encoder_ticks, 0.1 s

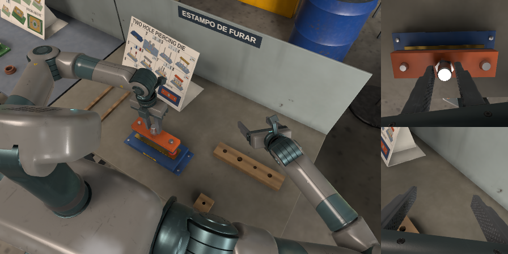R joints 27 65 -40 128 -138 44 29, 606 -268 208, 71 42 -57, 51 -86 0, 100. L joints 78 31 -89 122 -102 91 84, 481 96 165, 0 0 -100, -10 -99 0, 37. Torso joints 852. Base. Camera -22 -252 1051, 52 20 -83, 34 -94 -1
2357,2785,1588,3502,477,2552,2383,100,2932,2405,1037,3432,887,3080,3005,37,852,0,0,2048

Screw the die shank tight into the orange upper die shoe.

2359,2786,1588,3503,479,2554,2383,100,2915,2403,1062,3431,881,3103,3371,37,851,0,0,2048
